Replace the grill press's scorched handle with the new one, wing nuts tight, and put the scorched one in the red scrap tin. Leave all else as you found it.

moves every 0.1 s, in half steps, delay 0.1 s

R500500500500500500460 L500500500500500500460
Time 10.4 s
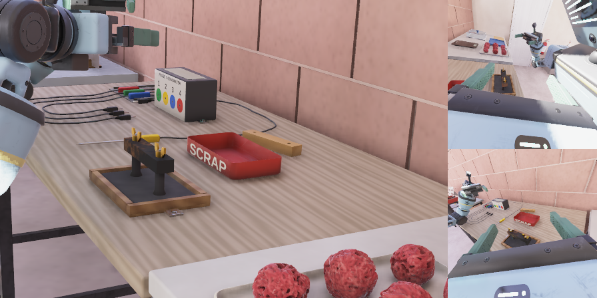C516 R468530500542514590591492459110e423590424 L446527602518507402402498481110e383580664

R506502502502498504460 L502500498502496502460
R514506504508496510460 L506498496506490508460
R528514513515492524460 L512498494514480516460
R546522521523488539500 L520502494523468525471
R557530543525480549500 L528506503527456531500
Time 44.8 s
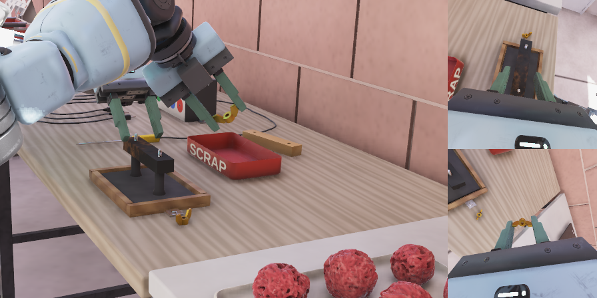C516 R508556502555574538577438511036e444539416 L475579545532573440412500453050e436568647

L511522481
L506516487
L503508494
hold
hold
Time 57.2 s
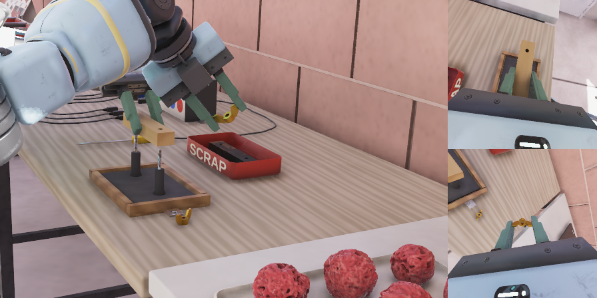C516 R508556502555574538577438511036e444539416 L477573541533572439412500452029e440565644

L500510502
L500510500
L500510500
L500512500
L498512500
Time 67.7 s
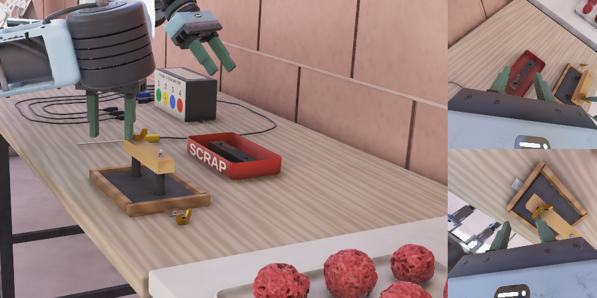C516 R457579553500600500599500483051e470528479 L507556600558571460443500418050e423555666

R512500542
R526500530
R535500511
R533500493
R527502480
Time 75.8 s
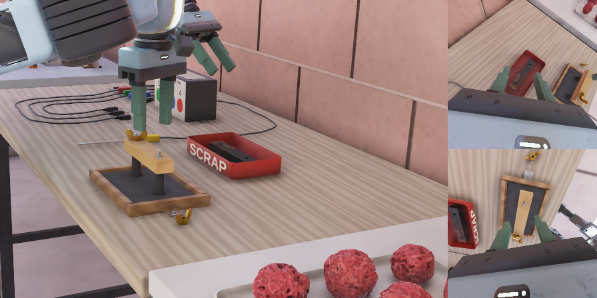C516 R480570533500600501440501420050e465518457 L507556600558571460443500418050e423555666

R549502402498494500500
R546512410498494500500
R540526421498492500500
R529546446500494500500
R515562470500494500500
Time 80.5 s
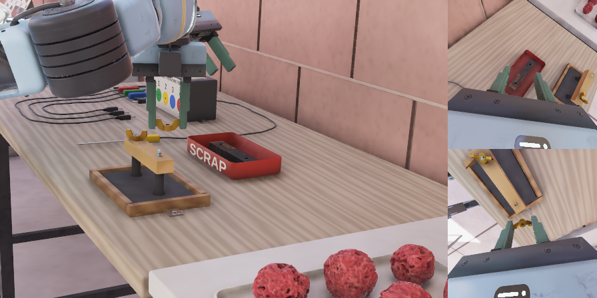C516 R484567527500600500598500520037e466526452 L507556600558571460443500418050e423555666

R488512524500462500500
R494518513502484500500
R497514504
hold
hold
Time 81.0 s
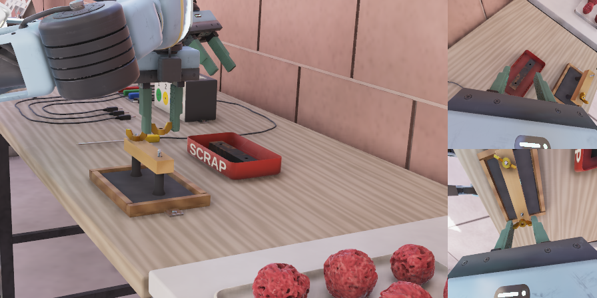C516 R481570531500600500590500543037e467527456 L507556600558571460443500418050e423555666

hold
R500510502
R497522504
R497530504
R500530502
R500524500
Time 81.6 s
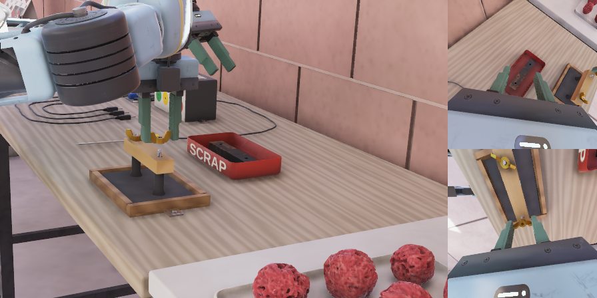C516 R481576532500600500590500543037e468530456 L507556600558571460443500418050e423555666

R500516498
R500512500
R500514500
R500508500
hold
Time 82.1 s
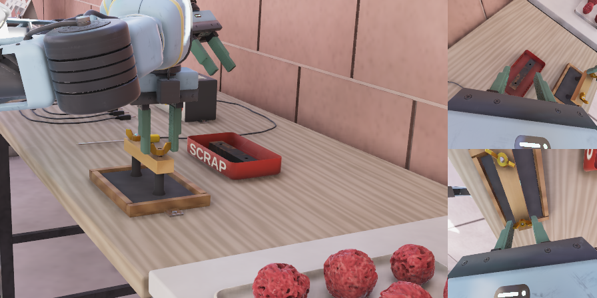C516 R481579532500600500590500543037e468532456 L507556600558571460443500418050e423555666

hold
R500502500500544500500
R502502500500590500500e498486502
R502502498500610500500
R502502498500604500500
R500502498500566500500
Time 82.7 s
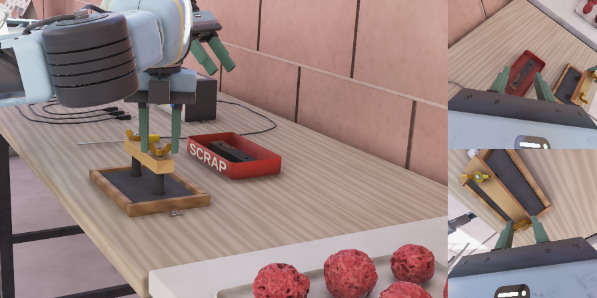C516 R481579532500600500600500492037e468530456 L507556600558571460443500418050e423555666

hold
R500502498500504500500
hold
R500502498500500502513
hold
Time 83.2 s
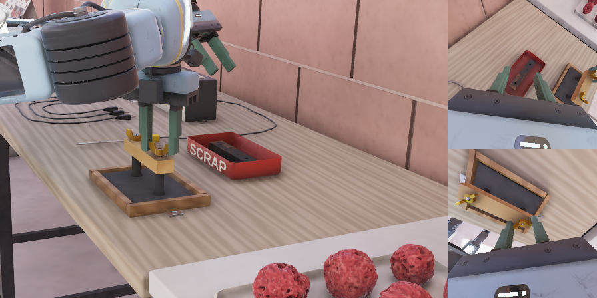C516 R481579532500600500593500464037e467529456 L507556600558571460443500418050e423555666

R500502498500500500500
hold
R502498502
R508498513
R517500523
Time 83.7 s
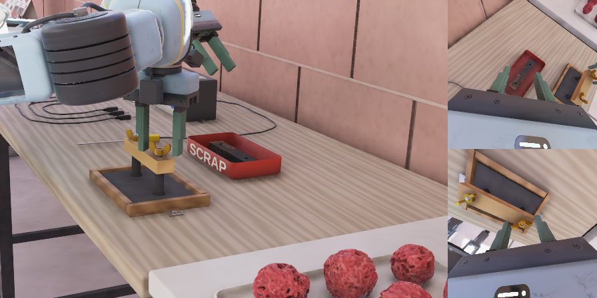C516 R481579532500600500593500464050e467529455 L507556600558571460443500418050e423555666

R530500515
R541500498
R541500486
R534500479
R519500471
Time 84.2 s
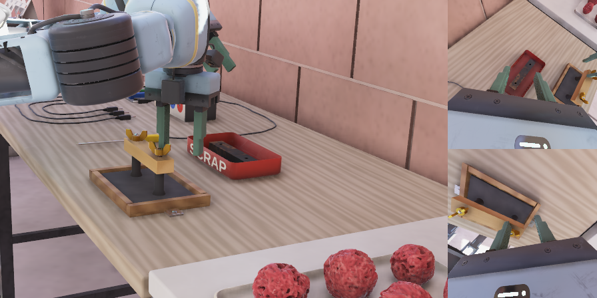C516 R490579533500600500593500464050e469530459 L507556600558571460443500418050e423555666

R504500462e489494466
R488500458
R476500462
R467500481
R464500500
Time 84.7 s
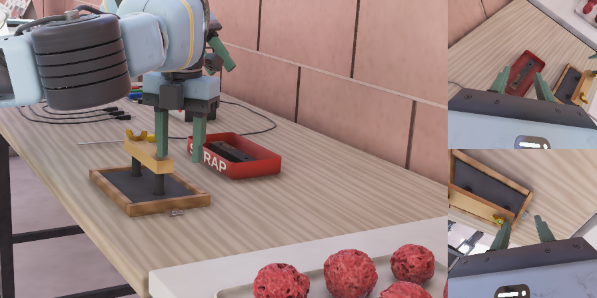C516 R487579523500600500593500464049e466530449 L507556600558571460443500418050e423555666

R471500518
R480500527
R496500540
R513500547
R524500538
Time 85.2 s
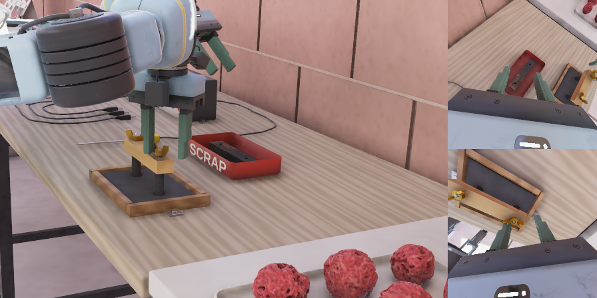C516 R484579529500600500593500464050e467529453 L507556600558571460443500418050e423555666

R529500523
R532500501
R531500483
R521500467
R506502458
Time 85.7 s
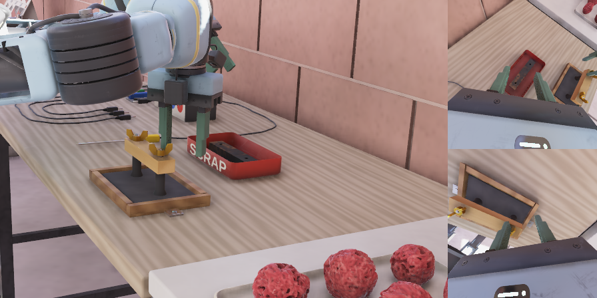C516 R491579532500600501593501464051e468530457 L507556600558571460443500418050e423555666

R492502450
R475500456
R467498479
R463500502e495492491
R471500518e501492506
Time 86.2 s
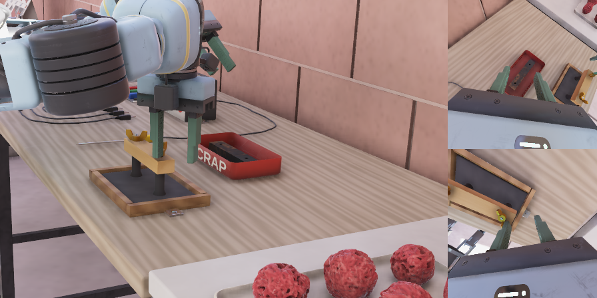C516 R486579524500600500593500463049e466530449 L507556600558571460443500418050e423555666

R480500527e507492523
R496500538
R513500547
R524500538
R529502521
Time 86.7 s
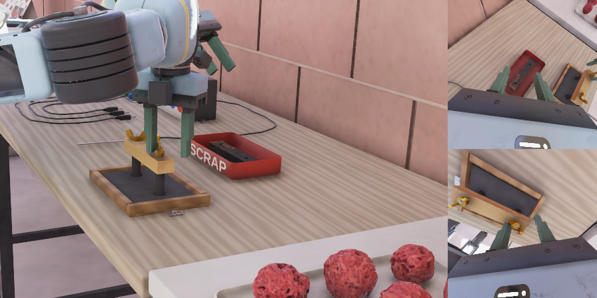C516 R486579533500600500593500464050e468529458 L507556600558571460443500418050e423555666

R533502499
R533500483
R521500469
R506500458
R489500452
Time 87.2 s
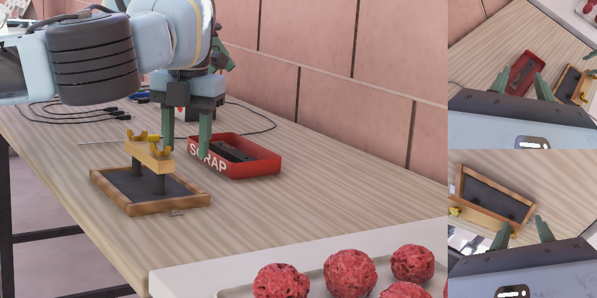C516 R492579531500600501593500463050e468530457 L507556600558571460443500418050e423555666

R474500458
R467500481
R465500503
R471500518
R480500527
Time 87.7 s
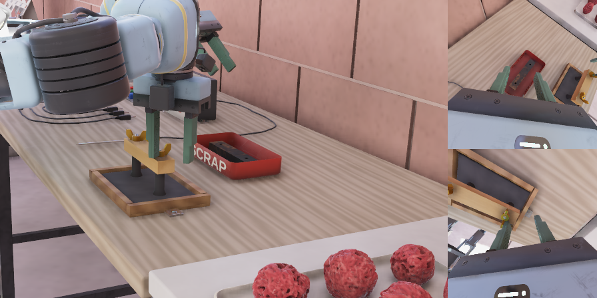C516 R485579524500600500593500463049e466530449 L507556600558571460443500418050e423555666

R496500538
R511502544
R523502538
R529500523e506496525
R533500499e501492508
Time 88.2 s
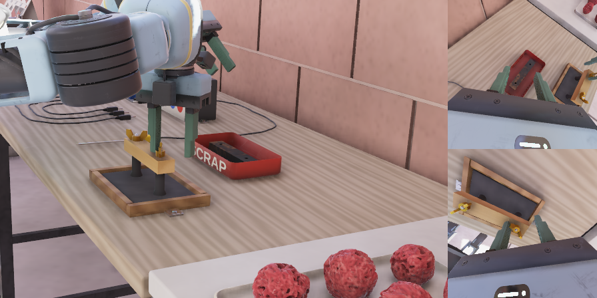C516 R487580533500600500593500464050e468530458 L507556600558571460443500418050e423555666

R531500483e499498496
R521502469
R508500459
R492500450
R475500456
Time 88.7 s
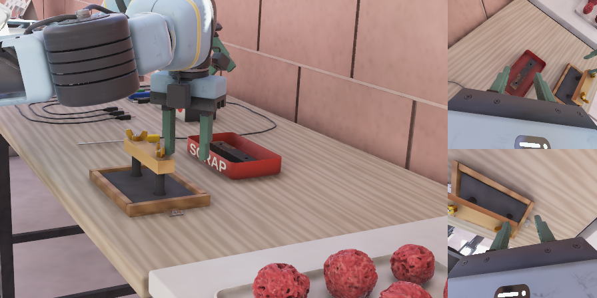C516 R492580528500600500593500463050e468530455 L507556600558571459443500418050e423555666

R467500479
R463500502
R469500518
R480500527
R498500538
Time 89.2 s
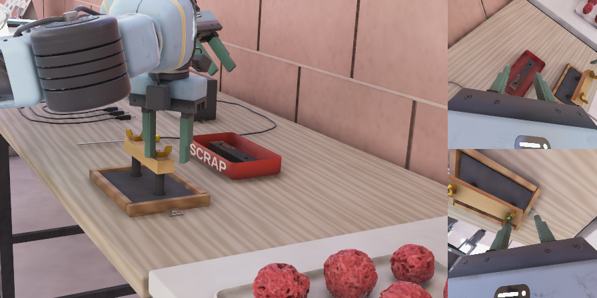C516 R484580526500600500593500464049e466530450 L507556600558571460443500418050e423555666

R513502547
R523502538
R523500522
R501500506
R476500498
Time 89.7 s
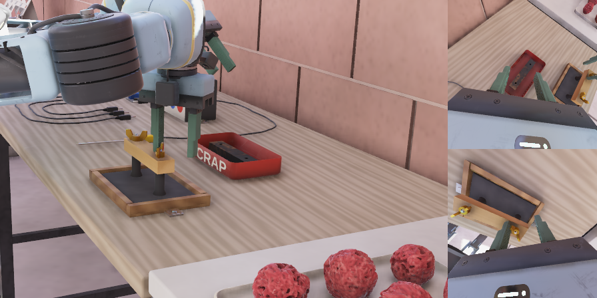C516 R487580534500600500593500464050e468530459 L507556600558571460443500418050e423555666

R465500491
R470498483
R484500487
hold
hold
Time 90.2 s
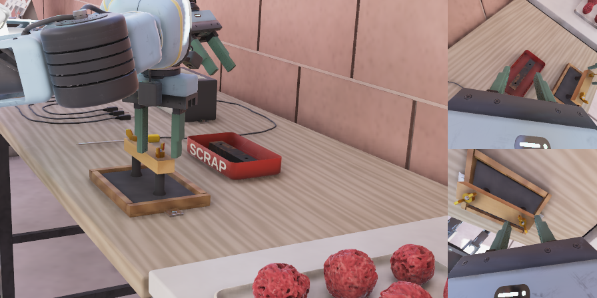C516 R481580531500600500593500464050e467530455 L507556600558571460443500418050e423555666

R500500500
R500500500500500500460
R500500500500500500460
R500500500500500500460
R500500500500500500473
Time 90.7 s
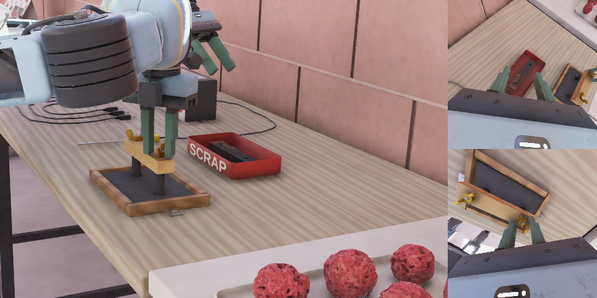C516 R481580531500600500593500464020e468530455 L507556600558571460443500418050e423555666

hold
hold
R498500500500506500500e498490500
R500500502500538500500
R502500502500574502500
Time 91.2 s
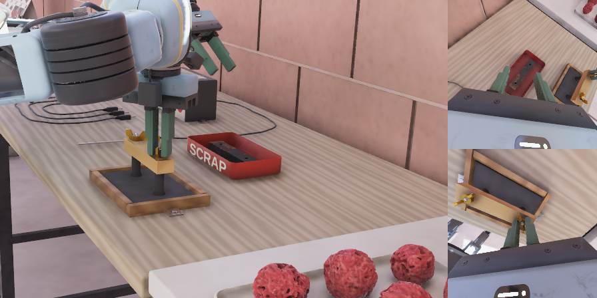C516 R481580531500600500588500453013e467528455 L507556600558571460443500418050e423554666

R502500502500590502500
R500500502500592500500
R500500502500594498500e496484499
R500500502500594500500
R500500502502594500500
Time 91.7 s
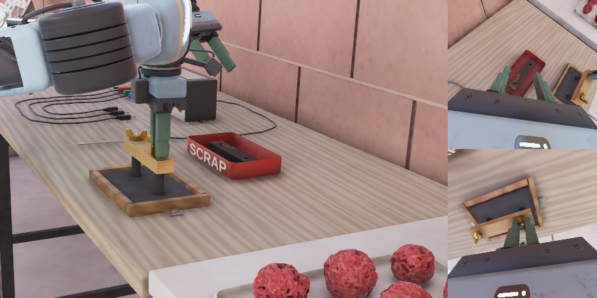C516 R481580531500600500523500403013e467526456 L507556600558571460443500418050e423555666

R500500500502594500500
R500500502500594500500e496482501
R500500502500590500500
R500500502500576500500
R502500500500558500500
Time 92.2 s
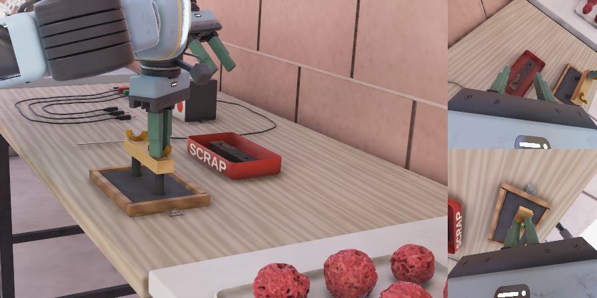C516 R481580531500600500451500413013e466523456 L507556600558571460443500418050e423554666

R502500500500534500500
hold
hold
R502500500502504500537
hold
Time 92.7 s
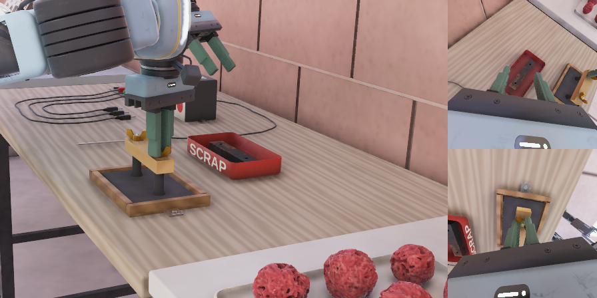C516 R481580531500600500436500423020e466522456 L507556600558571460443500418050e423555666

R500500500500504500500
hold
hold
hold
R500498500
R500486500
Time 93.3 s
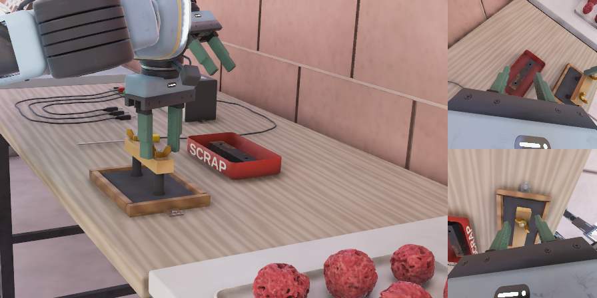C516 R481580531500600500435500424050e466522456 L507556600558571460443500418050e423555666

R500470500500498498500
R504446499504486484500
R509430491507472471500
R518436460510460459500
R527452429511452453500e450500391
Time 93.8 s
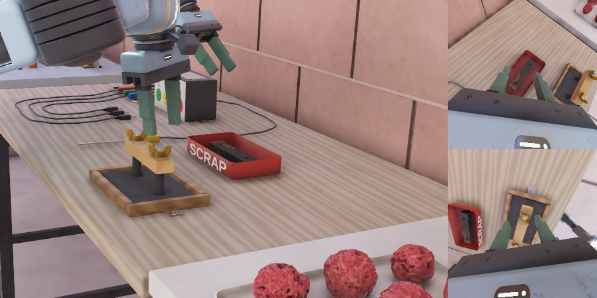C516 R482568530515599505447512416050e463517453 L507556600558571459443500418050e423555666

R534464410512450449500e433520368
R533470404512450449500e418540362
R530472410511452453500e410554373
R524476421509458457500e409556395
R519482442507470469500
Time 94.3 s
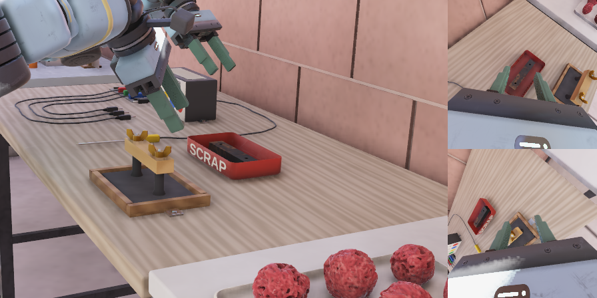C516 R491558507548582531500535406050e444524420 L507556600558571460443500418050e423554666

R511488465505482481500
R506494485
R503500496500498498500
hold
hold
